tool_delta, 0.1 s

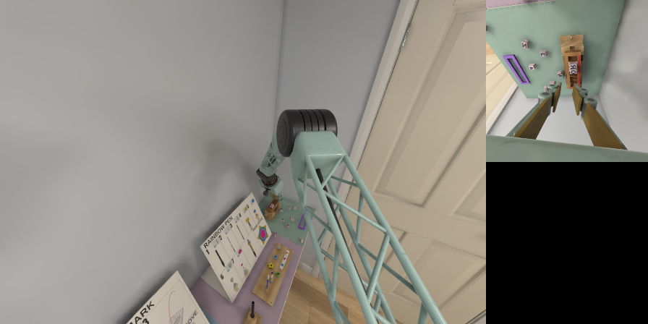R 234 728 892, 32 86 39, -71 -5 70, 32. Base. Camera 863, 0 45 89, 100 0 0

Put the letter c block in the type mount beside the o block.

R473484515508506530500
